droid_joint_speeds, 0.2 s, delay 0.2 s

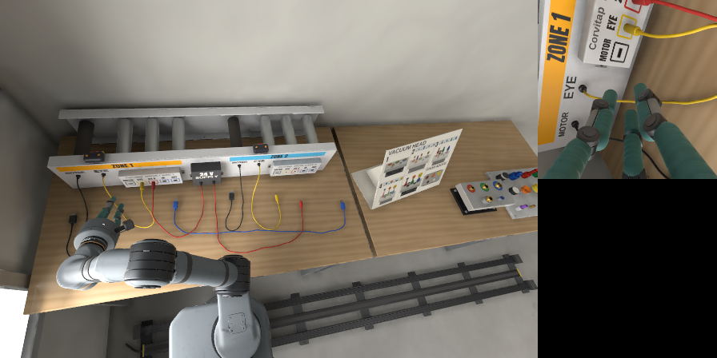R joints 0 -81 31 103 -87 72 -45, 513 369 102, 82 0 -58, -29 -87 -41, 25. Torso joints 652. Base. Camera 132 42 1004, 42 -22 -88, -17 -97 16

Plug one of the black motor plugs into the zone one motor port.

[-0.36, 0.17, 0.54, -0.82, 0.01, 0.32, -0.28, 0.81, 0.023, 0.000, 0.000, 0.00]
